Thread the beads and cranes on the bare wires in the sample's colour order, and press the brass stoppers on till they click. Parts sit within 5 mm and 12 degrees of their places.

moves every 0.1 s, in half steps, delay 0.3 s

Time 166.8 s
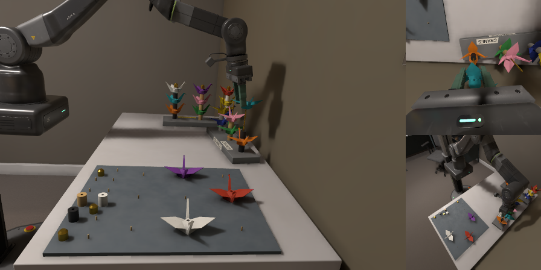C517 R535546485521598505477500597035e438453498

R498554500
R498542500
R496530501
R498516500
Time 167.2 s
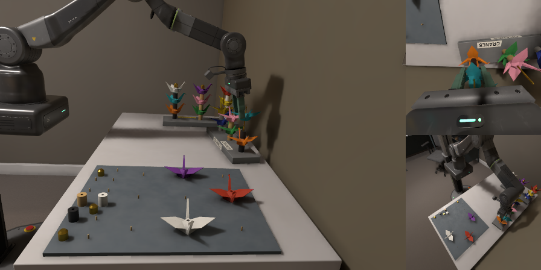C517 R535556485520598505477500597035e441458498

R498510500
hold
hold
hold
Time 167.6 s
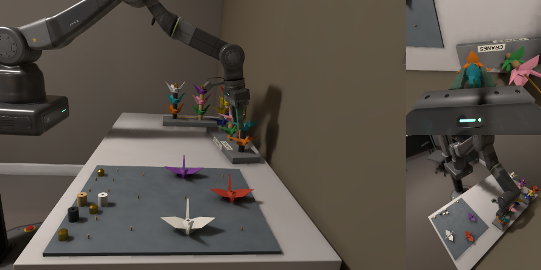C517 R535564486521598505477500597035e443461498

R498498500500500500513
hold
hold
hold
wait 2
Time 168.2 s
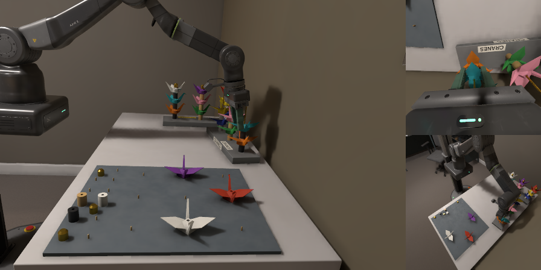C517 R535564485520598505477500597035e443462498

R498492500
R498482500
R496464501
R494444499
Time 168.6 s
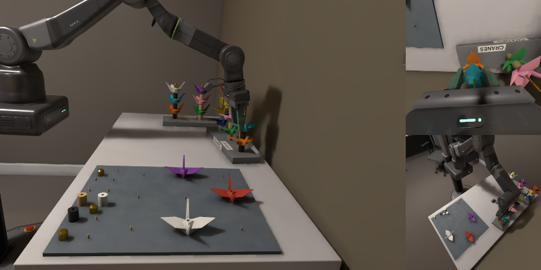C517 R535564485520598505477500597048e443462498

R482438484500498502484
R463448464499496504500
R444468445497490506500
R429488433498484512500
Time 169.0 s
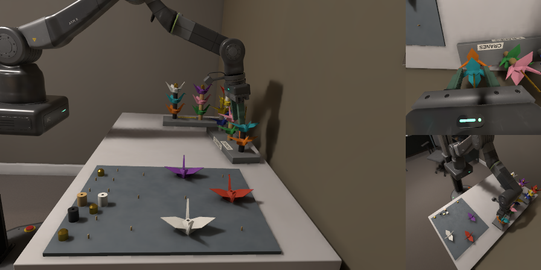C517 R535557485521598505477500597048e441458498

R421506423496480517500
R421514422494480517500
R420516424492480517500
R420516424492478517500
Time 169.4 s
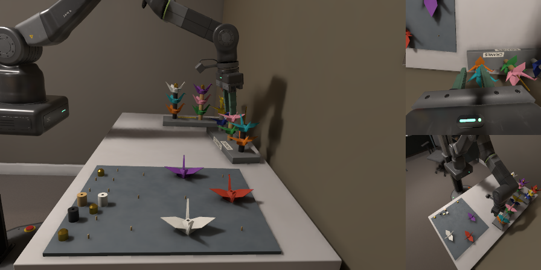C517 R524550475515599504470500595032e436449492

R421518421492478515500
R421516421490478515500
R421516423490480515500
R421516423490480515500
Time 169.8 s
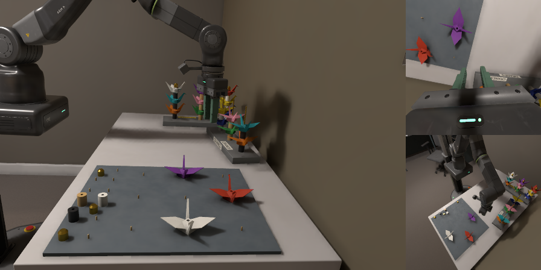C517 R507554458502600501455500589032e432445484

R421516421490480515500
R421516421488478514500
R423516421488478514500
R423514421488480514500
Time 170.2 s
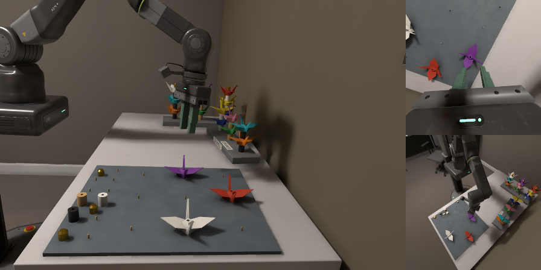C517 R491558441491599494442500581032e429443477

R423514421485480512500
R423514421485478512500
R423516423485478512500
R425518423485480510500
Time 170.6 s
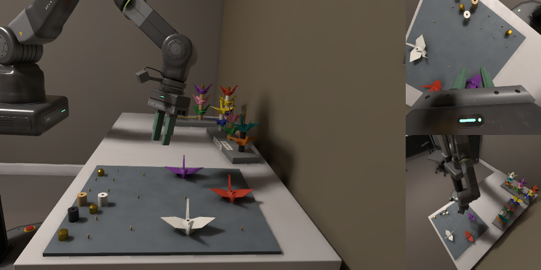C517 R474562423483597484430499571032e426442469

R432520428487482508500
R442520441489486507500
R456522459493490505500
R473522475
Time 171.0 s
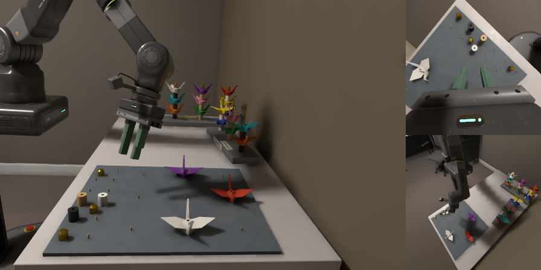C517 R458566406479593471419500559032e423442461

R484518486
R493512495
R496506501
hold
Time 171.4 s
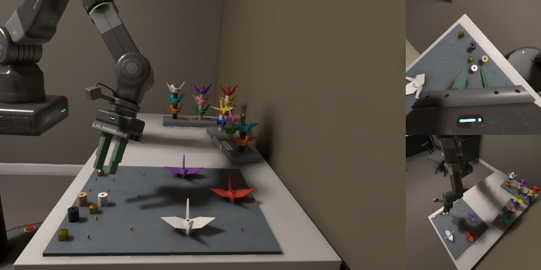C517 R449571396478591465415500553032e422444454

hold
hold
hold
hold
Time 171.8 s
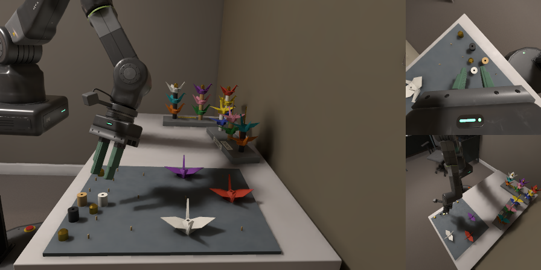C517 R448573395478591465415500553032e422446453

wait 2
R499504504
R499516504
R499532504
R498544502
R498544502
R498538502
R498530502
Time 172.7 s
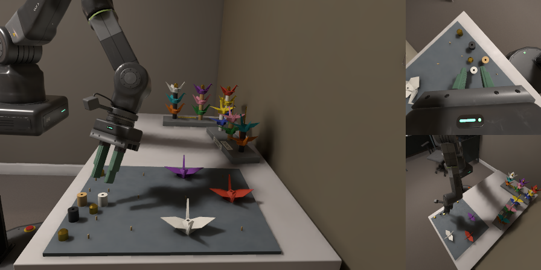C517 R448576395478591464415500553032e424448453

R498524502
R498514500
R498506500
R498502502
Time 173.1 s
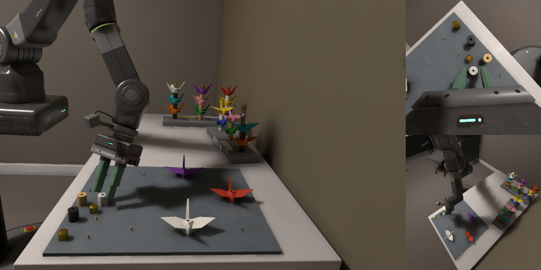C517 R448585396477591465415500553032e427454450

hold
hold
hold
R498498500498500500468
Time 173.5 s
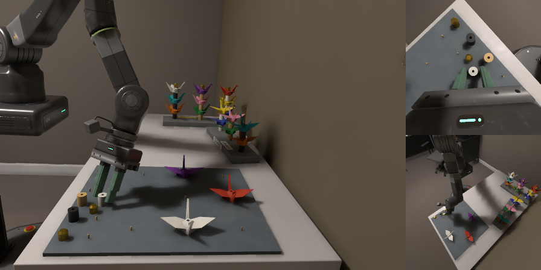C517 R448588395478591465415500553032e428456450

hold
hold
hold
hold
hold
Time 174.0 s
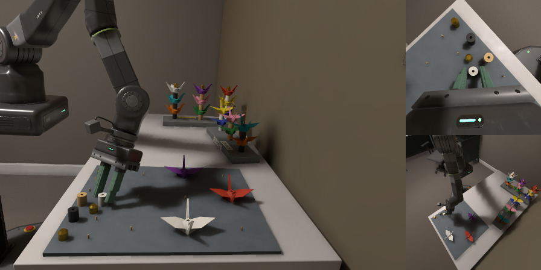C517 R448588395477590464415500553020e428456450

R498490502
R498480502
R501464508500498500500
R509444521
R520434542500492500500
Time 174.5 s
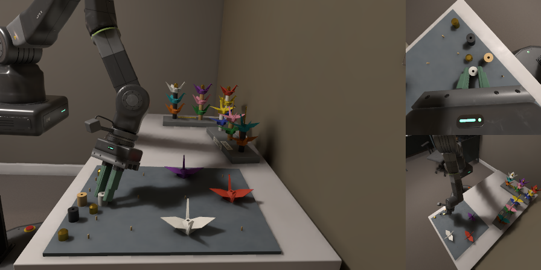C517 R448587396478590464415500553020e428456450

R533440566500480500500
R541452583500470500500
R546464589500464500500
R546474589500462500500
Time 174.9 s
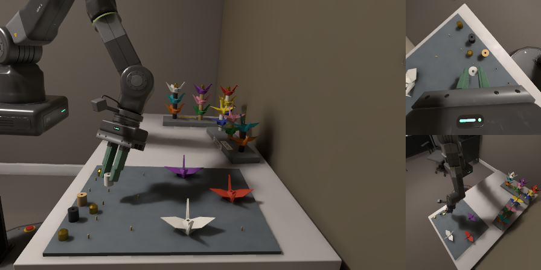C517 R451575402479591463412500548020e425448456

R544476589502462500500
R544476589502460500500
R546476589500460500500
R546476591500462500500
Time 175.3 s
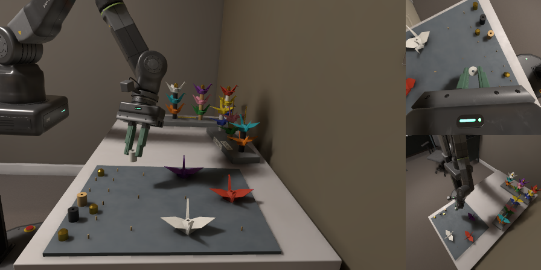C517 R462568421490590458403500523020e424440470

R546476591502462500500
R546476591502462500500
R546476591500462498500
R546478591500462498500
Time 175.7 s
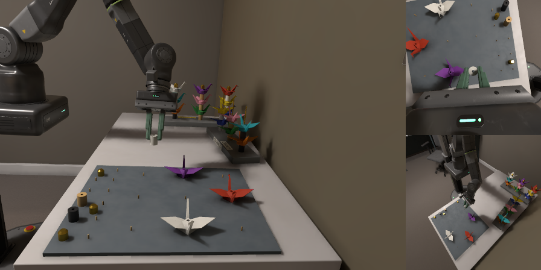C517 R472563440502590457400499494020e423435483

R544476591500462500500
R544476591502460500500
R544476591502460500500
R546476591500462500500
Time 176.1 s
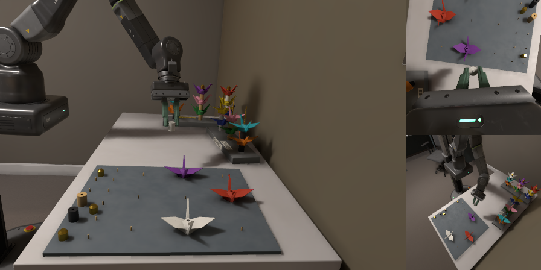C517 R482558459514590460406500466020e421432494

R546476591500462500500
R544476591502462500500
R544476591502462500500
R546476593500460500500
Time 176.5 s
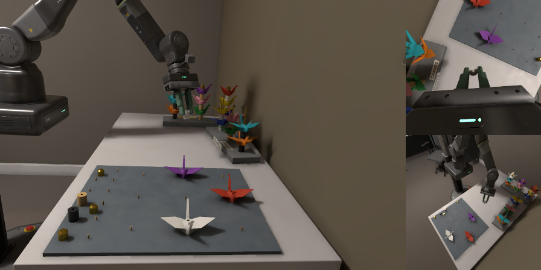C517 R492553479525590465420499440020e419431504

R544476593500460500500
R544476591502462498500
R542476591502462498500
R542476591500462500500
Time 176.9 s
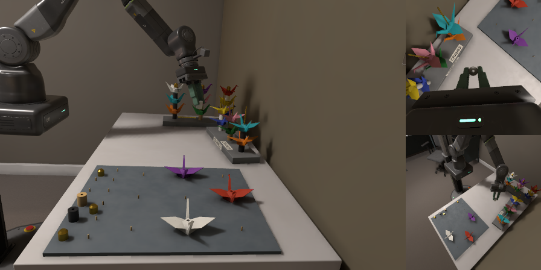C517 R502549499533591474440499420020e418431512

R542476593500462500500
R544476593500462500500
R542476591500460500500
R540480588502464500500
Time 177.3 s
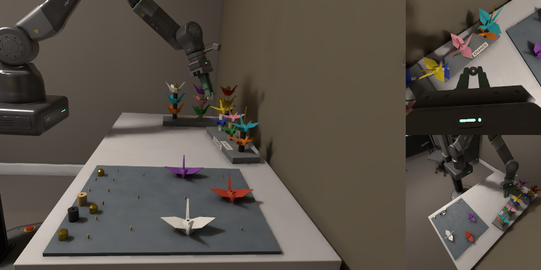C517 R512544519539591485465499406020e418432519

R536482578502474500500
R529488565502484500500
R520496544500492500500
R512502527
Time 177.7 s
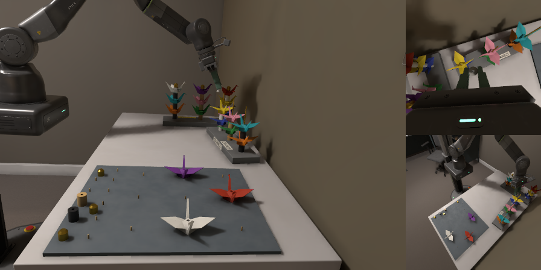C517 R521539539542591496492500400020e420436526

R506504513
R501504504
hold
hold
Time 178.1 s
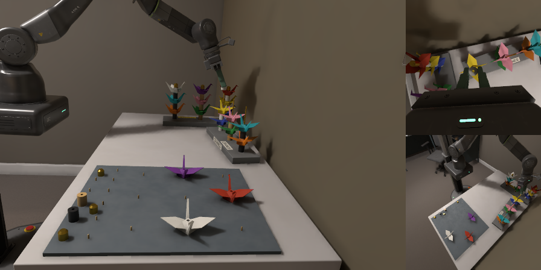C517 R526539548542591498497499400020e422441530

hold
hold
hold
R497498494
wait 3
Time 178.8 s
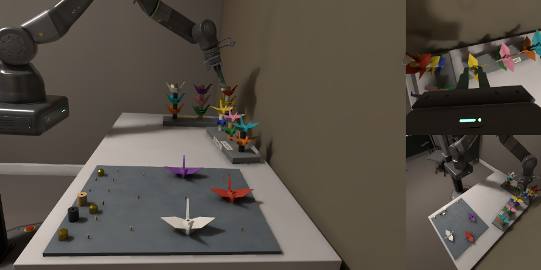C517 R526540548542591498497499400020e423442531

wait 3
R499504496
R501508496
R503512496
R502512498
R500512498
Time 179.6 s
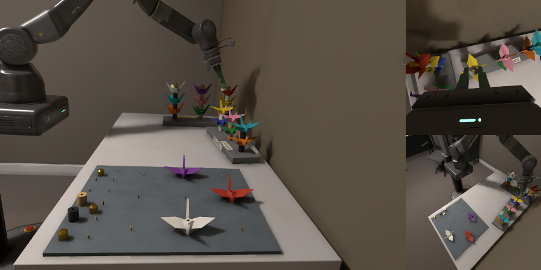C517 R526540548542591498497499400020e423442530

R498514498
R498524498
R498534498
R498542498
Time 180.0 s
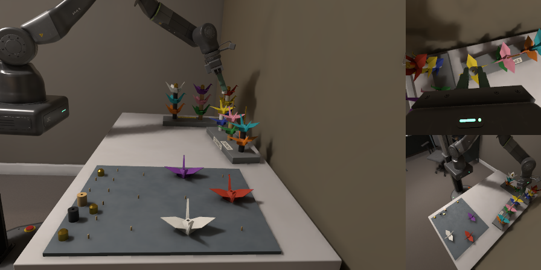C517 R527543547542591498497499400020e424443531

R498544498
R498538498
R498528498
R498516498
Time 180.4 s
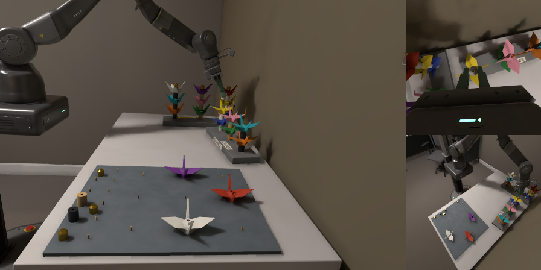C517 R526550547542591498497499400020e426446532

R498510498
R498504498
hold
hold
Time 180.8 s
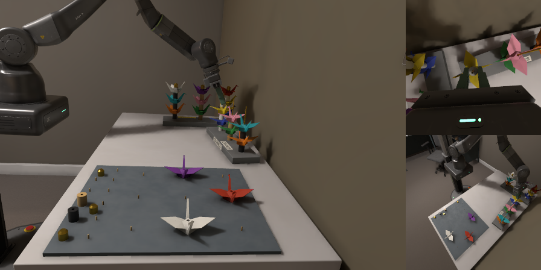C517 R526557547542591498497499400020e429450533

R498498500500500498510
hold
hold
hold
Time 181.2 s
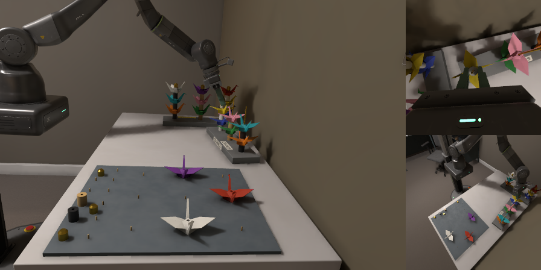C517 R526558547542591498497499400020e429450533

R500496498
R500486498
R498472498
R498448498
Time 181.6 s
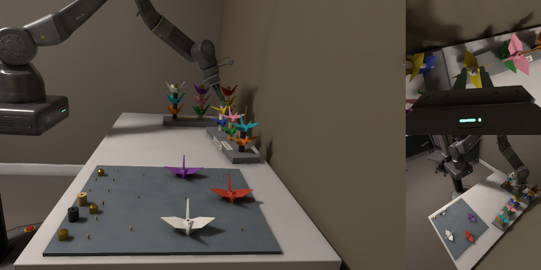C517 R526558548543590498497499400030e429450533

R495430495500500500503
R485426478
R474440453502504502500
R458466427502512502500
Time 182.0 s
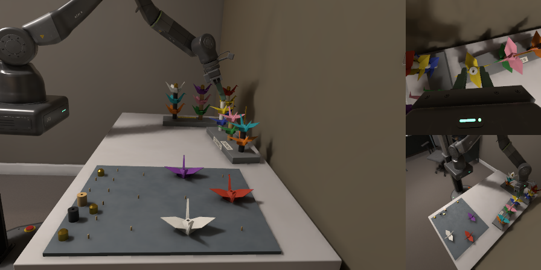C517 R526550548543590498497499400030e427447532

R448492408500522500500
R443508401500528500500
R443514401500530500500
R442518399500530500500
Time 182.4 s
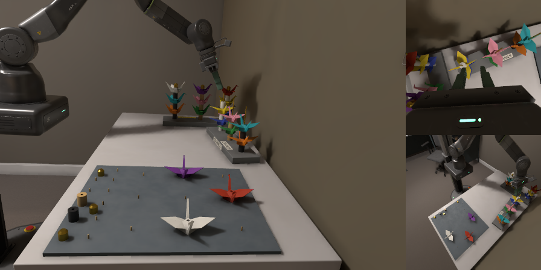C517 R520540536542591496491500400033e420437526

R442520399498532500500
R442520399498532500500
R443518401500532500500
R443518401500532500500
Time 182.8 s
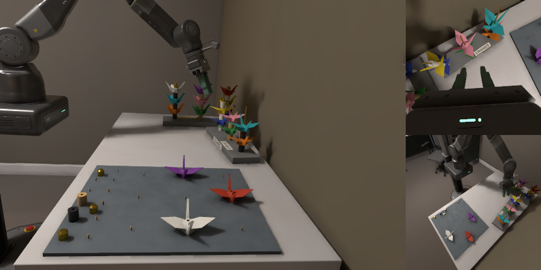C517 R508544514540591487469500405033e416430518

R443518401500532500500
R441520401500530500500
R441518401500530500500
R441518401500532500500
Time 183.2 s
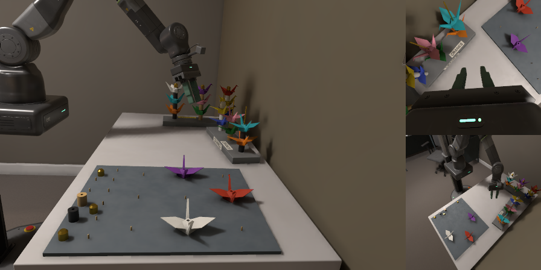C517 R496548493536591478447500415033e414427509

R443518401498532500500
R441518401498530500500
R441518401500530500500
R441518403500532500500
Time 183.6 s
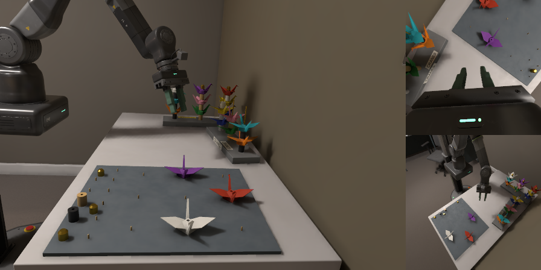C517 R483552471530591471429501430033e413425499

R441518403500532500500
R441518403500532500500
R439518403498532500500
R441518403498532500500
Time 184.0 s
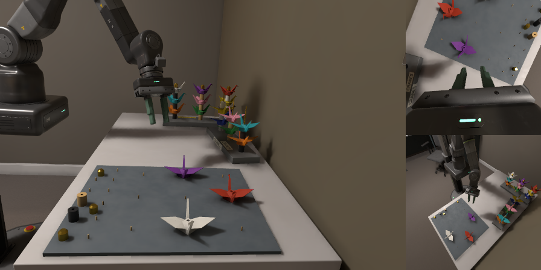C517 R471557450522591464415501448033e413426488

R441518405500530500500
R439518405500530500500
R439518405498532500500
R441518405498532500500
